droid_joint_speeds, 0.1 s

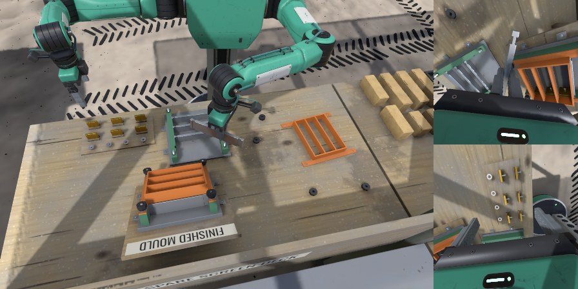R joints 108 72 -88 96 -83 108 -76, 539 -496 278, 0 0 -100, -98 -18 0, 110. L joints 100 7 -86 64 94 -95 -59, 698 -28 252, 8 -3 -100, 89 -44 9, 10. Torso joints 607. Base. Camera 1188 -58 953, -54 2 -84, 1 100 1

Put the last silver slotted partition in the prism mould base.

[0.01, -0.01, 0.00, 0.00, 0.00, 0.01, 0.00, 0.00, -0.02, 0.02, -0.14, 0.44, 0.19, 0.08, 1.45, 1.00, -0.005, 0.000, 0.000, 0.00]
